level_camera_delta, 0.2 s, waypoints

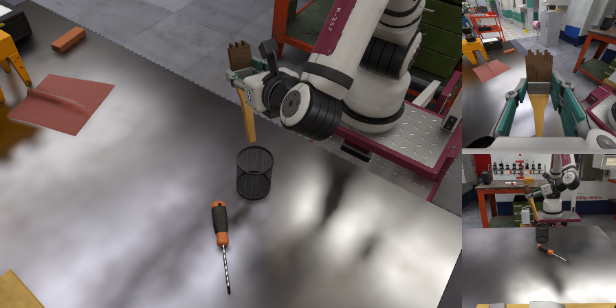R 28 490 645, -36 37 86, 92 -1 39, 41. Camera 764, 0 75 66, 100 0 0

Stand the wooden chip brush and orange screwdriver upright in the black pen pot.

R510582468500500500490
